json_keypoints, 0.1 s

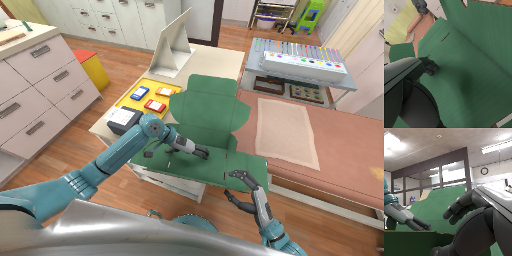R 292 -84 68, 42 83 -38, 79 -12 60, 50, tips 12 15 124, 21 80 126, 5 80 126. L 396 91 -4, 8 -2 -100, -5 100 -2, 96, tips 15 37 105, 21 -130 107, 4 -131 108. Base. Head 12 54. Camera 146 15 553, 57 12 -81, 21 -98 0
{"right": {"points": [241.9, -182.7, 113.1, 264.1, -79.2, 46.5, 319.6, -87.8, 88.9], "thumb": [11.9, 15.0, 124.0], "index": [21.2, 80.3, 125.7], "middle": [4.6, 80.4, 125.7]}, "left": {"points": [386.2, 92.9, 115.8, 393.4, 148.9, -4.9, 398.8, 33.1, -2.6], "thumb": [15.1, 37.3, 104.7], "index": [21.1, -130.1, 107.2], "middle": [4.5, -131.1, 107.5]}, "base": [0.0, 0.0, 0.000], "head": [0.208, 0.944]}

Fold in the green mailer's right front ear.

{"right": {"points": [240.5, -189.3, 110.9, 260.1, -85.0, 44.2, 317.4, -93.3, 87.2], "thumb": [14.7, 13.1, 125.0]}, "left": {"points": [385.5, 92.9, 107.0, 391.6, 152.0, -12.3, 396.3, 36.1, -13.1], "thumb": [16.2, 35.1, 105.8], "index": [21.1, -130.0, 107.4], "middle": [7.4, -121.5, 112.5]}, "base": [0.0, 0.2, 0.000]}
